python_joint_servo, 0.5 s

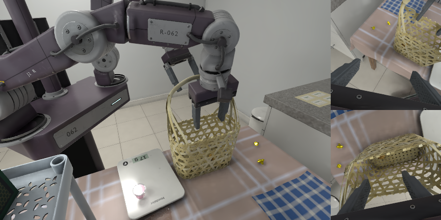R joints -22 60 40 16 78 -111, 523 82 183, -6 27 -96, -77 -63 -13, 70. L joints 34 5 136 62 33 -113, 401 266 218, 53 -22 -82, -43 -90 -4, 110. Torso joints 612. Camera 596 -344 474, -39 77 -51, 90 42 -7
right.servo_j([-0.392, 1.042, 0.698, 0.287, 1.360, -1.934])
right.gripper.move(0.070)
left.servo_j([0.591, 0.095, 2.382, 1.084, 0.568, -1.967])
left.gripper.move(0.110)
torso.move(0.612)

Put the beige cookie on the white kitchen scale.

right.servo_j([-0.443, 1.156, 0.810, 0.236, 1.149, -1.894])
right.gripper.move(0.110)
left.servo_j([0.591, 0.095, 2.382, 1.085, 0.568, -1.969])
